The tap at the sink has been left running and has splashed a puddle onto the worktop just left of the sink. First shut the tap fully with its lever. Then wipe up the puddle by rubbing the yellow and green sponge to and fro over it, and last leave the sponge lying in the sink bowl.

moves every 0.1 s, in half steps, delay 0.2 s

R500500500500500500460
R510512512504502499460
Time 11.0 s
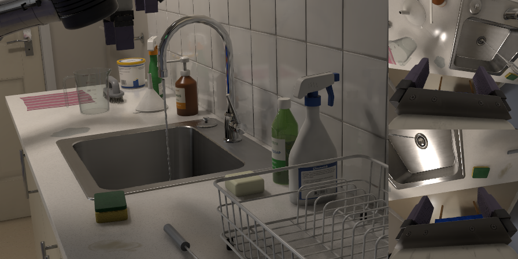C514 R456538613500600500533500406094e451504532 L463531744500600500533500406094e387496770

R529528531512502498460
R546546552521504495500
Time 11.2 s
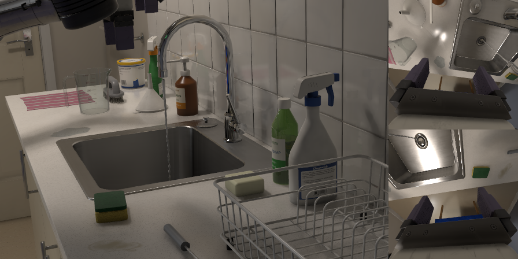C514 R456538613500600500533500406094e451504532 L463531744500600500533500406094e387496770

R558558566526506492460
R563564571528508492460
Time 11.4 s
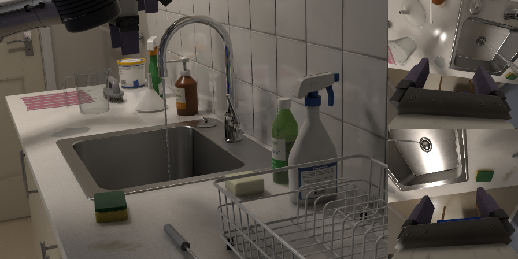C514 R460542617501600506532505405086e452505533 L463531744500600500533500406094e387496770

R567564574530506493460e521538530
R567564574532506493460e519540530
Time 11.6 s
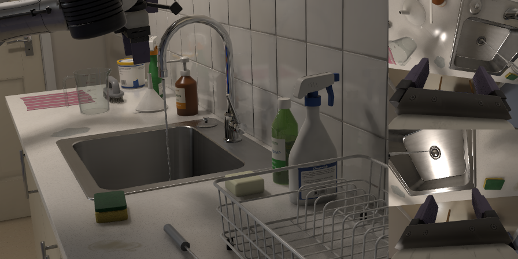C514 R466548624504599515530513405068e454509536 L463531744500600500533500406094e387496770

R567564574530508491460e519542532
R567566574530508491460
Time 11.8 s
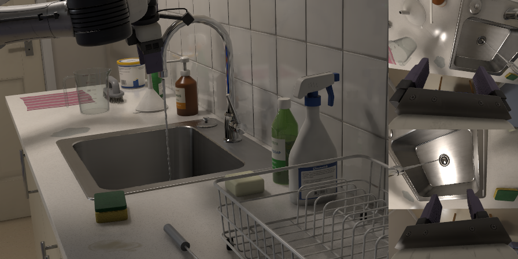C514 R473555632506597525528522407050e457513539 L463531744500600500533500406094e387496770

R567564574530506491463
R567562572532506493500
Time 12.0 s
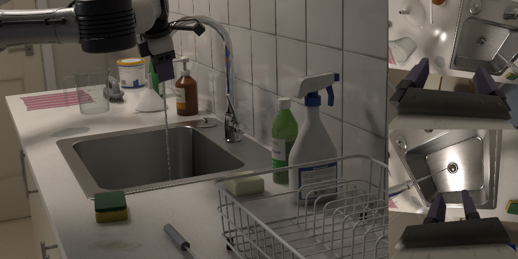C514 R480562640510593535526531409032e459518542 L463531744500600500533500406094e387496770

R567562572532508493500
R567562572530508493500
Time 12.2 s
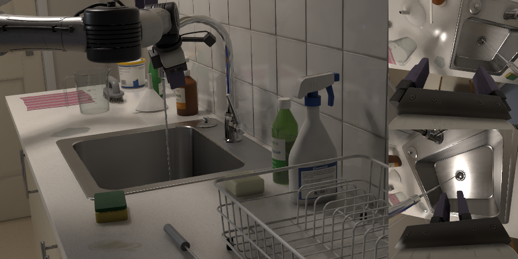C514 R487569647513589544526540412014e461523546 L463531744500600500533500406094e387497770

R565558571528506492500
R562548565521506493500
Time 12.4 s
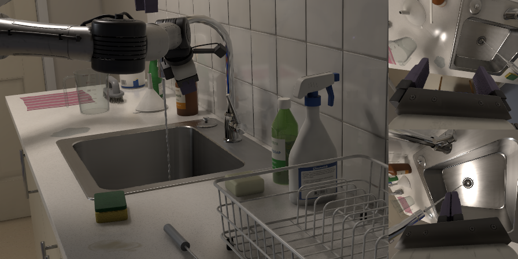C514 R494575655516583553524549416000e462529551 L463531744500600500533500406094e387497770

R558536554515504494500
R550522543
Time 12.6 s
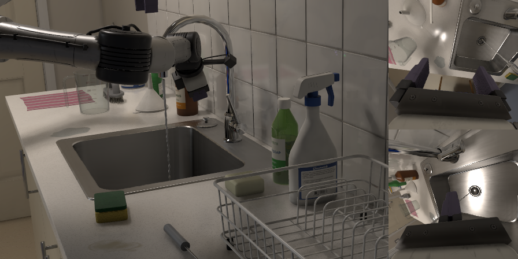C514 R501581662519578560523556420000e464535557 L463531744500600500533500406094e387497770

R542512529
R537502520
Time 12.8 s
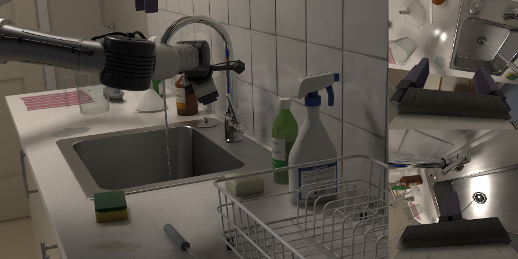C514 R507585667521575563523559423000e465539562 L463531744500600500533500406094e387497770

R534500514
R532500513
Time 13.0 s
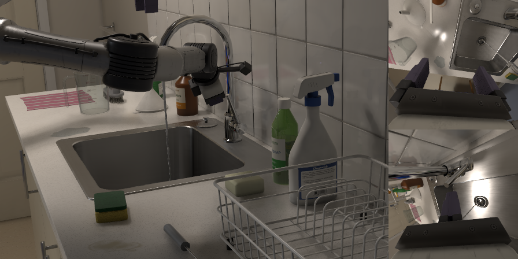C514 R511586670521575563524559423000e465540567 L463531744500600500533500406094e387497770

R535500512e503498529
R535500512e502496527
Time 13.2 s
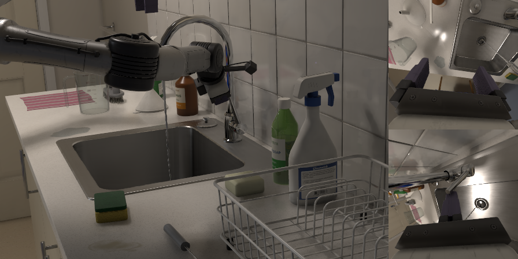C514 R514586671521575563524559423000e466541570 L463531744500600500533500406094e387497770

R531500509
R523502506
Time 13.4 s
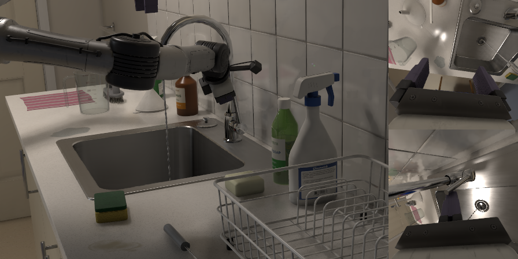C514 R517586673521575563524559423000e466541573 L463531744500600500533500406094e387497770

hold
hold
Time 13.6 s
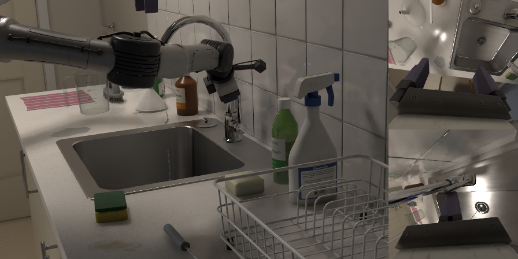C514 R520586674521574563524559423000e466540575 L463531744500600500533500406094e387496770

hold
hold
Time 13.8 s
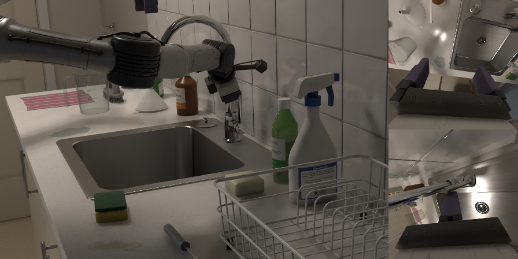C514 R520586674521575563524559423000e466541576 L463531744500600500533500406094e387496770

R510502502
R513500504
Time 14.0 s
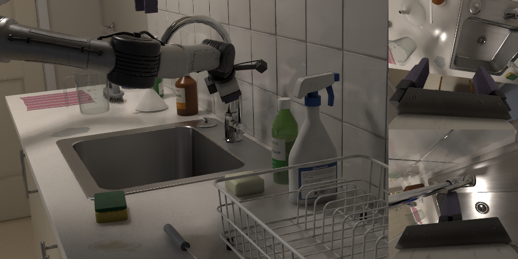C514 R520586674521575563524559423000e466541576 L463531744500600500533500406094e387496770

hold
hold
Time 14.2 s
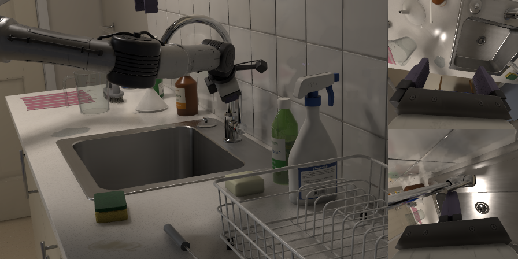C514 R520586674520575563524559423000e466541576 L463531744500600500533500406094e387496770

hold
R495502481500510502500
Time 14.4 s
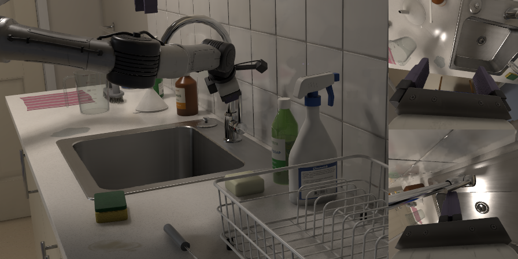C514 R520586674520575563524559423000e466541577 L463531743500600500533500406094e387496770

R477502456497516506540
R450504431494522509540
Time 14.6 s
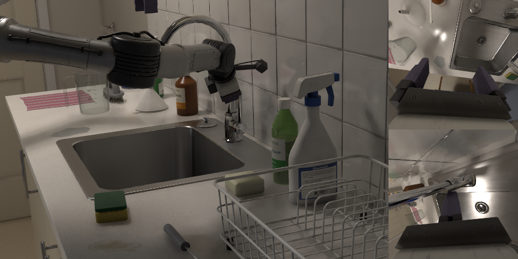C514 R520586673521575563523559423000e466541577 L463531744500600500533500406094e387496770

R438504421494526513540
R440504419493530515540
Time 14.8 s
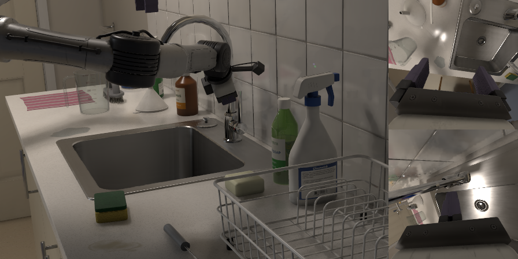C514 R517586668523576561516558420000e466540571 L463531744500600500533500406094e387496770

R446506422491532517540
R446508422491532517540
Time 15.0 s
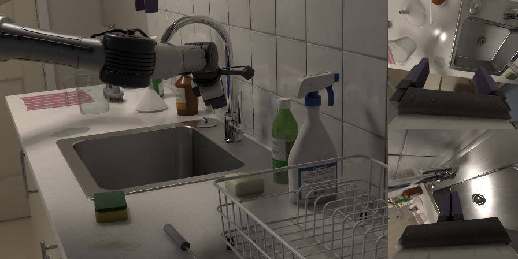C514 R510586659525579556505557418006e465538562 L463531744500600500533500406094e387496770

R447508425491532517540
R448508423491534517540
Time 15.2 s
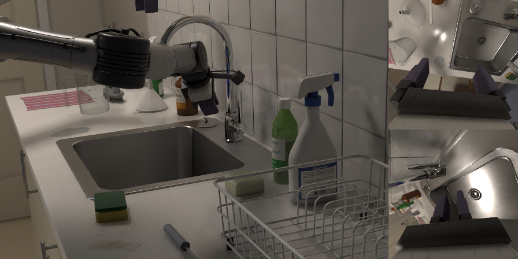C514 R505587651527582551492555417024e463537554 L463531744500600500533500406094e387496770

R448508423491534517540
R448508423491532517540
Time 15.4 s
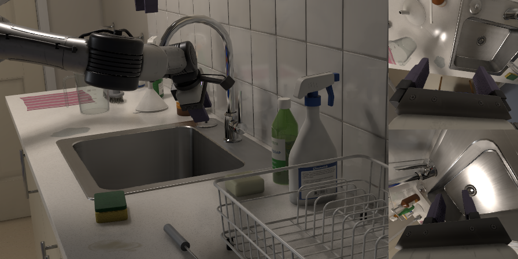C514 R499587643528585545479551417042e460536548 L463531744500600500533500406094e387496770

R448506423493532517539e470488446
R448506423493534517500
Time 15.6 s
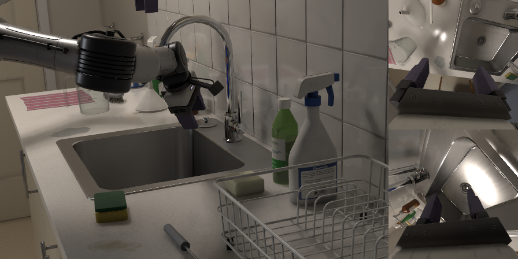C514 R494588635529587539466547419060e457535541 L463531744500600500533500406094e387496770

R448506423491534517500
R448510423491532519500
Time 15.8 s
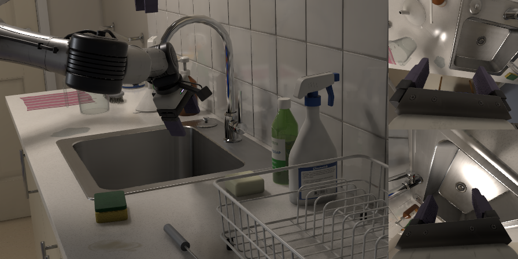C514 R488589627528590534454543423078e454534535 L463531744500600500533500406094e387496770

R448508423491532519500
R446508422491534517500
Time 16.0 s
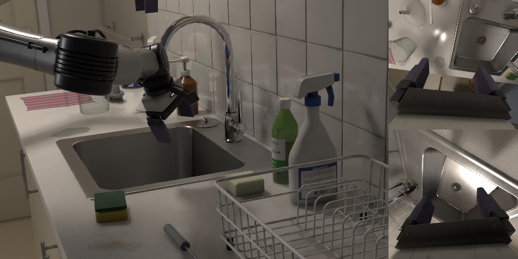C514 R483589619526592528442538428094e450533530 L463531744500600500533500406094e387496770

R446506422491534517500
R448508423491532517500
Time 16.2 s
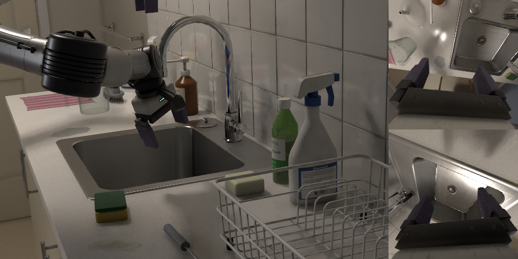C514 R478590611523595522432532434094e446533524 L463531744500600500533500406094e387496770

R448506423491532517500
R446506424491532517500
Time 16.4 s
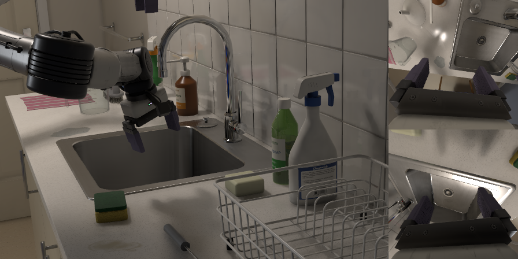C514 R472591602520597517422526443094e441532519 L463531744500600500533500406094e387496770

R446506424491532517500
R446510422491534517500
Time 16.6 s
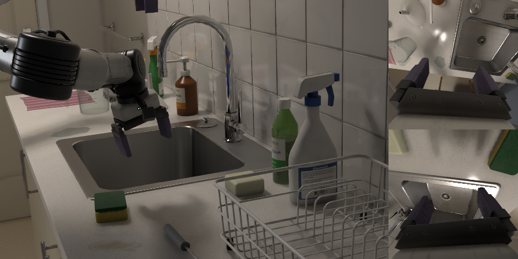C514 R466591594516598512415520452094e436531514 L463531744500600500533500406094e387496770

R446514422493534517500
R451522429493528515500
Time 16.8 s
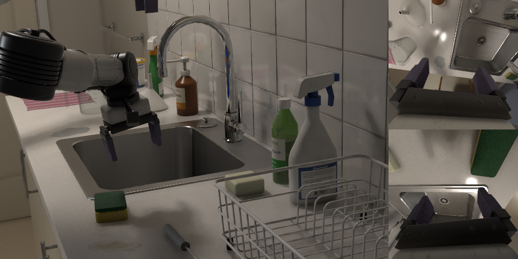C514 R461592586511599507409513462094e430529509 L463531744500600500533500406094e387496770

R455530438494524513500
R465534452494516509500
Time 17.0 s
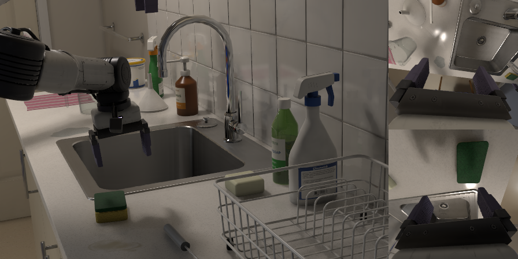C514 R455594578506600504404507473094e424528504 L463531744500600500533500406094e387496770

R475530466497510506500
R487518482
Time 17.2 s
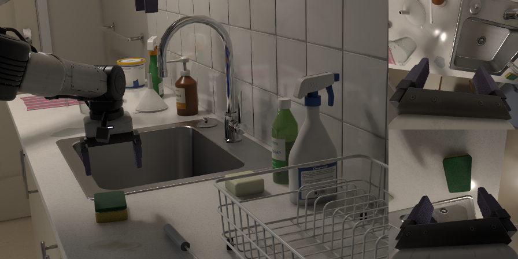C514 R450597572502600501402502481094e418526501 L463531744500600500533500406094e387496770

hold
R500500500500500500500
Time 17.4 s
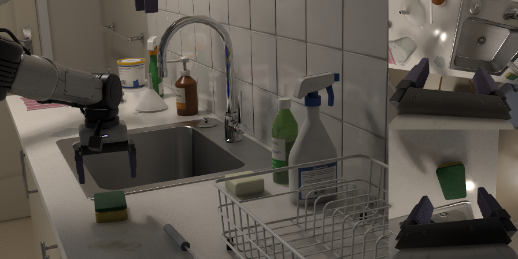C514 R448600569500600500401500483094e416526500 L463531744500600500533500406094e387496770

hold
R500504500
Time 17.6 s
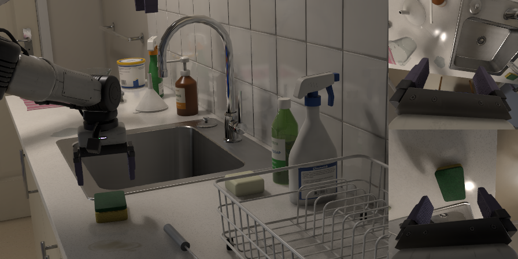C514 R448601569500600500401500483094e415526499 L463531744500600500533500406094e387496770

R502520502
R501540504500500500460
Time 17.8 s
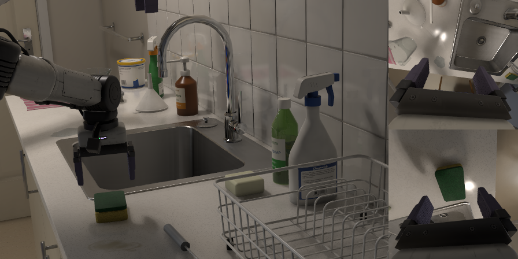C514 R448601569500600500401500484094e415526499 L463531744500600500533500406094e387496770

R501552504500500500460
R500554502500500500460
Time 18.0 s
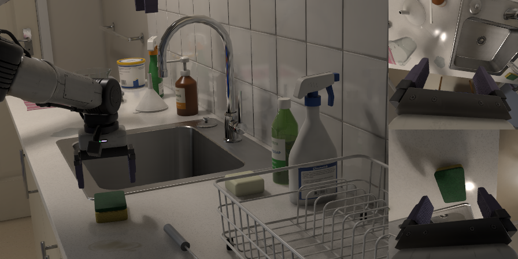C514 R448603569500600500401500483094e415526500 L463531744500600500533500406094e387496770

R500546502500500500460
R500536502500500500464
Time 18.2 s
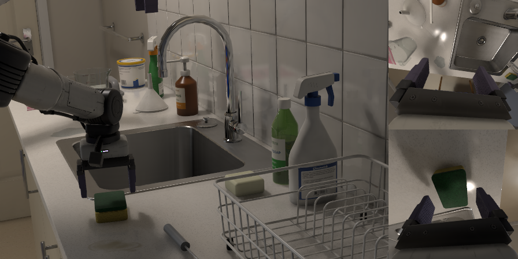C514 R448609569500600500401500483084e418528501 L463531744500600500533500406094e387496770

R500522502
hold
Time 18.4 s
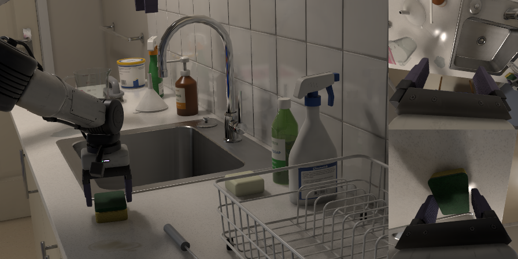C514 R448614570500600500401500484066e419530502 L463531744500600500533500406094e387496770

hold
hold
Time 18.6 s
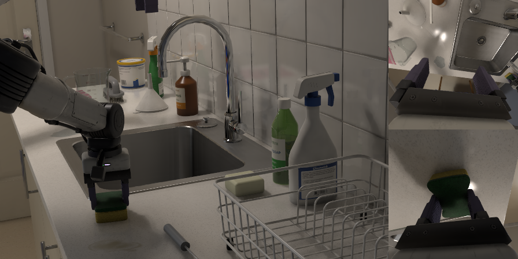C514 R448615570500600500401500484050e420531503 L463531744500600500533500406094e387496770

R498478510
R496452526500498500500
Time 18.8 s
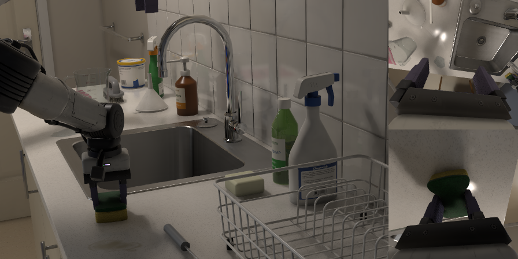C514 R448615570500600500401500484046e420531503 L463531744500600500533500406094e387496770

R491442555500494500500e529498519
R487450581500494500500e555508535
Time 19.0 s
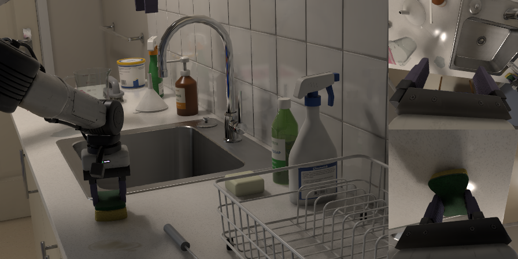C514 R448612571500600500401500483045e420531503 L463531744500600500533500406094e387496770

R486468599500494500500e576522555
R483486605e586532571
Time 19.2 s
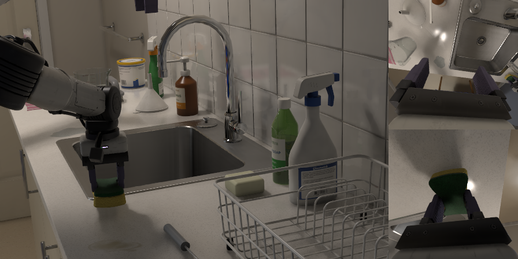C514 R447606578500600500402500481045e422530504 L463531744500600500533500406094e387496770

R482496609500496500500
R482500609500494500500
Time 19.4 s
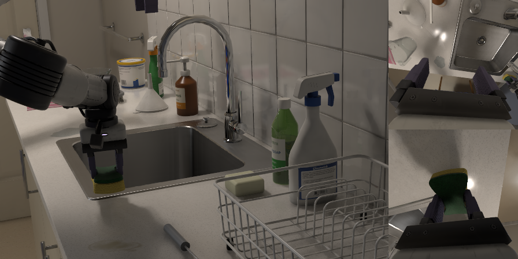C514 R445603588500600500402500479045e430532509 L463531744500600500533500406094e387496770

R482500609
R484500609500496500500
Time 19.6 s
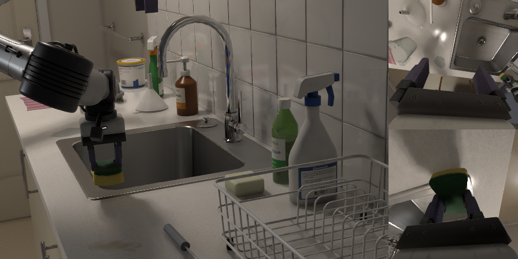C514 R444603600500600500402500478045e439536518 L463531744500600500533500406094e387496770

R484500609500494500500e564528614
R482500609e556524617
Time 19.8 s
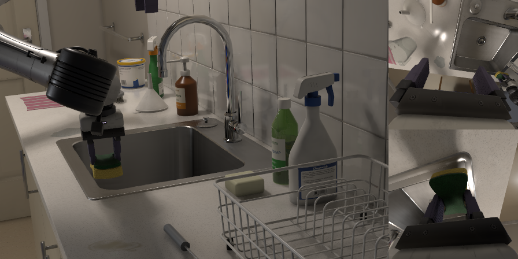C514 R442603611500600500403500477045e448541528 L463531744500600500533500406094e387496770

R483498607502496500500e544524617
R483500607502496500500e534524617
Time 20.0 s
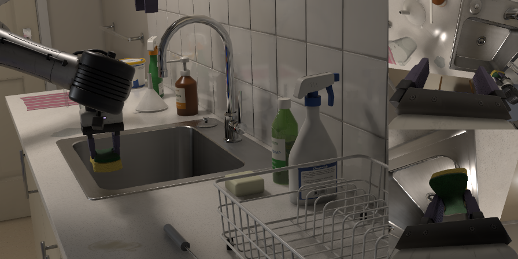C514 R440603623500600500403500474045e455544540 L463531744500600500533500406094e387496770

R485500607500494500500
R482500609500494500500
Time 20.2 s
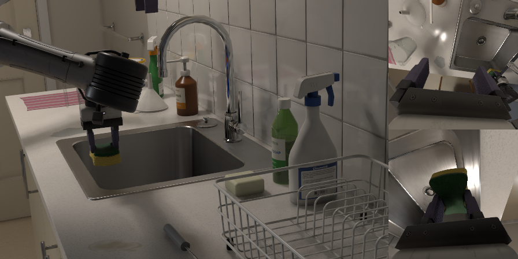C514 R438603634500600500404500473045e460547553 L463531744500600500533500406094e387496770

R482500609
R483500607502496500500
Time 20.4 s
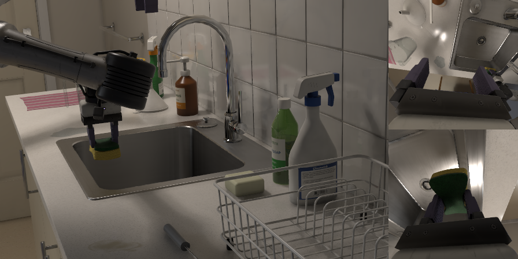C514 R437603645500600500404500471045e463549565 L463531744500600500533500406094e387496770

R484498601502496500500
R485498593500496500500
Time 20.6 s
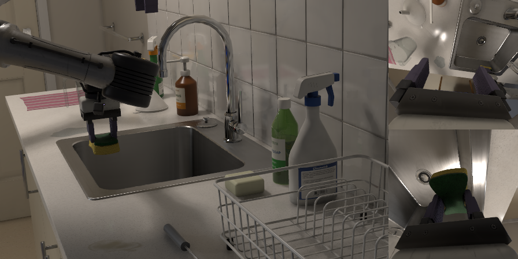C514 R435603657500600500405500470045e464551578 L463531744500600500533500406094e387496770

R488500575500496500500
R493500554
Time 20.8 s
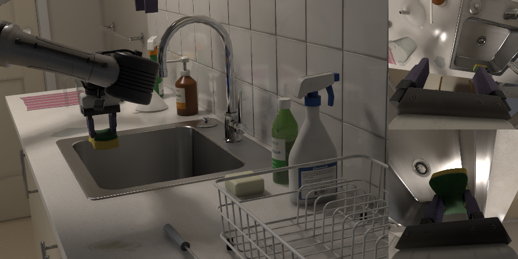C514 R433603667500600500405500469045e464552589 L463531744500600500533500406094e387496770

R496500526
R499500508
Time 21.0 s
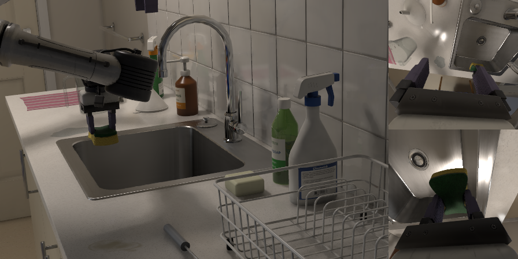C514 R432603675500600500405500467045e463552598 L463531744500600500533500406094e387496770

hold
hold
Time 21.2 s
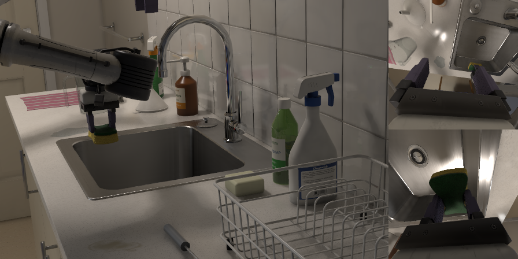C514 R431603677500600500406500467045e462552601 L463531744500600500533500406094e387496770

R500500500 B500503500
B500514500
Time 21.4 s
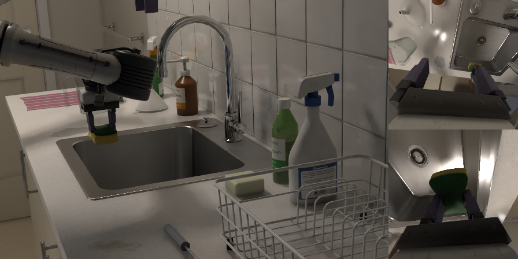C514 R432603677500600500406500467045e462552601 L463531744500600500533500406094e387496770

B500528500
B500543500
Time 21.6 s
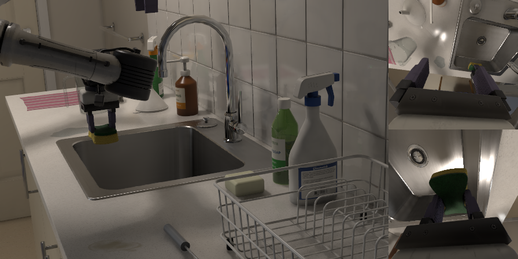C514 R431603677500600500406500467045e462552601 L463531744500600500533500406094e387496771

B500553500
B500560500
